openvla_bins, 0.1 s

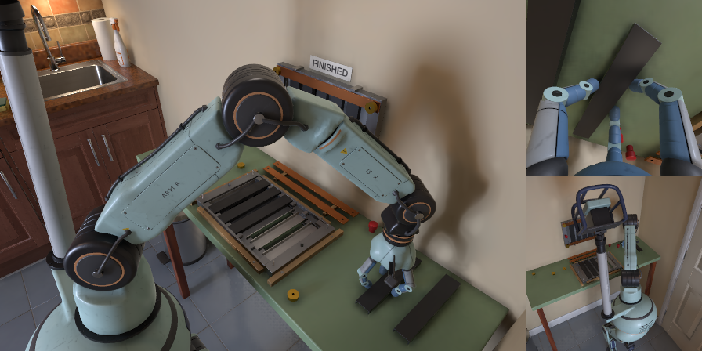R 279 246 774, 2 80 60, -63 -45 63, 50, tips 0 -34 147, 28 17 147, -27 16 147. Base. Camera 677, -2 -80 -59

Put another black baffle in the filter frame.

128 128 128 128 128 128 57 128 130 127 125 127 127 131 127 127 128 128 128
